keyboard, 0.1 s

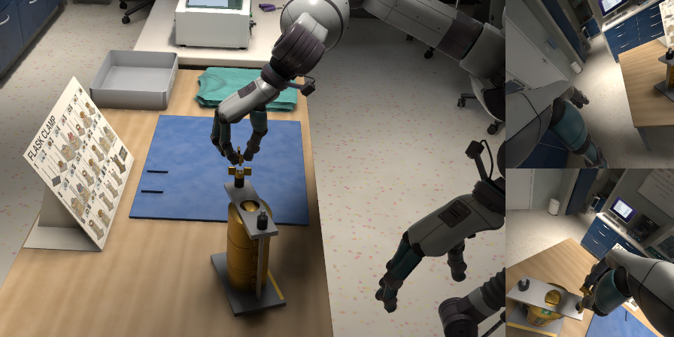R 0 707 1153, 0 100 0, -99 0 -17, 10, tips 22 40 153, 34 70 154, 9 71 154. L 302 697 757, -1 100 0, 91 1 41, 119, tips 22 14 152, 30 -130 154, 6 -130 154. Base. Camera 1019, 2 54 84, 100 -4 0

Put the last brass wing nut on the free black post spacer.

R> d8 r3 s22 x10
